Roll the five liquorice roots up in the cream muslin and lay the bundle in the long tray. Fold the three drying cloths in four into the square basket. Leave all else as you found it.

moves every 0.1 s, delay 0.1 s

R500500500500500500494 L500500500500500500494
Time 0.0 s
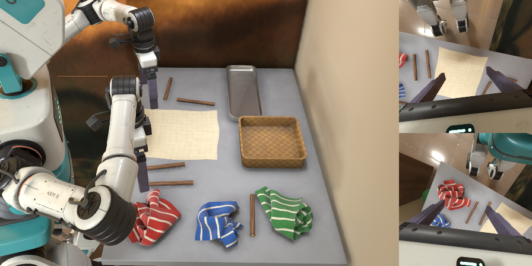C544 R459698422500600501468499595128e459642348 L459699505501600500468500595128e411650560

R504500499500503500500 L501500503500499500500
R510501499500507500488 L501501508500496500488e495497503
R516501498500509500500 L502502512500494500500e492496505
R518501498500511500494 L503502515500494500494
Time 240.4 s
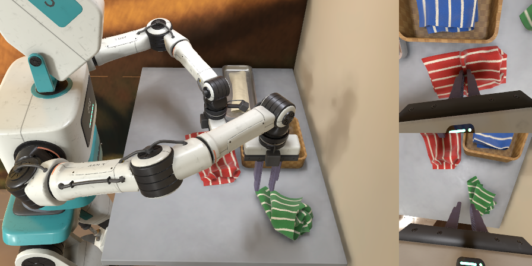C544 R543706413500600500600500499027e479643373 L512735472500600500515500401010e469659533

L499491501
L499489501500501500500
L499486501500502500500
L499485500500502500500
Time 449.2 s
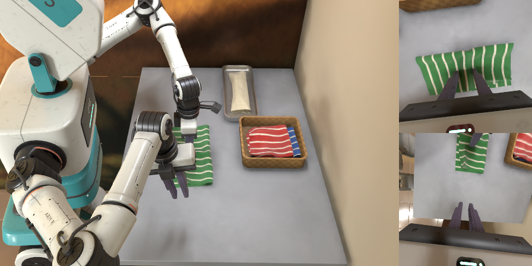C544 R488703407517598510598483499019e454649329 L492735473500600500503500400044e462639536

L500493499500500500491
L500495500
L500498501
hold
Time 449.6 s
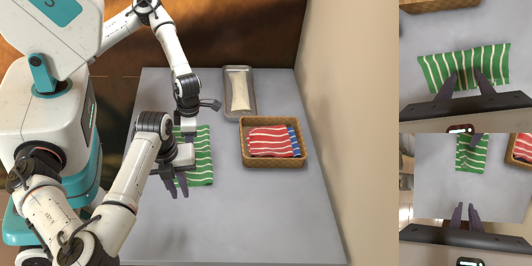C544 R488703406517598510598483499019e454649329 L492733473500600500503500400055e461638536

hold
hold
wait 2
L500503501
L500506501
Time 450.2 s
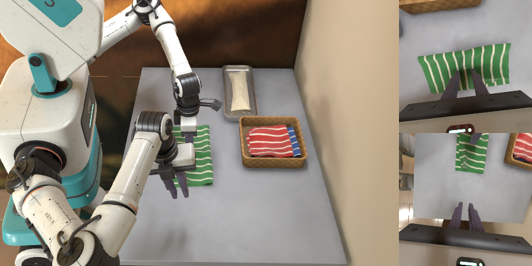C544 R488703407517598510598483499019e454649329 L492733473500600500503500400035e461638536

L500506501
L500505500
L500503500
hold
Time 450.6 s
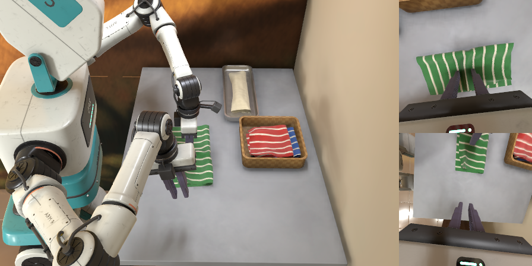C544 R488703407517598510598483499019e454649329 L492735474500600500503500400035e462639536

hold
L500501500500500500495
hold
hold
hold
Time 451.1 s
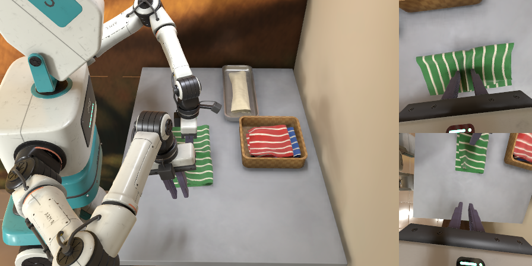C544 R488703407517598510598483499019e454649329 L492735474500600500502500400030e462639536

L500501500500500501496
hold
L500501500500500500500
hold
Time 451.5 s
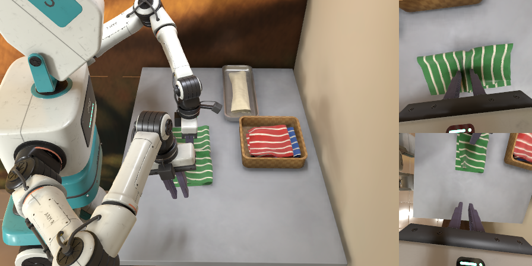C544 R488704407517598510598483499019e454649329 L492735473500600500503500400027e462639536

L500501500500500500496
hold
hold
hold
L500501500500500500495
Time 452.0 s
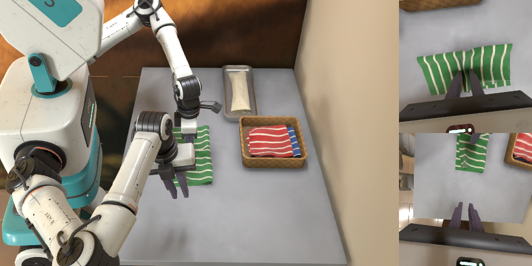C544 R488703407517598510598483499019e454649329 L492735473500600500503500400023e462639536

hold
hold
hold
L500501500500500500496
hold
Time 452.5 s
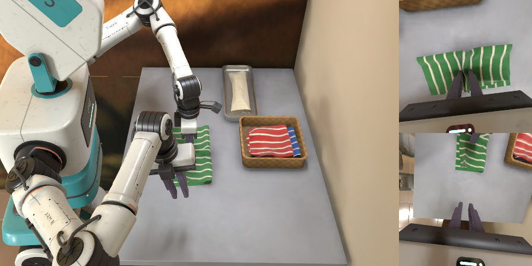C544 R488703407517598510598483499019e454649329 L492735473500600500503500400015e462639536

hold
hold
L500501500500500500496
hold
hold
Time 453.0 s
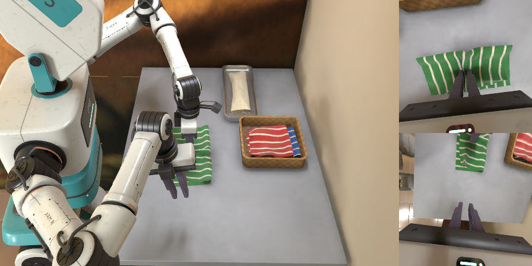C544 R488703407517598510598483499019e454649329 L492735473500600500503500400011e462639536

hold
L500501500500500500497
hold
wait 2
L500501500500500500495
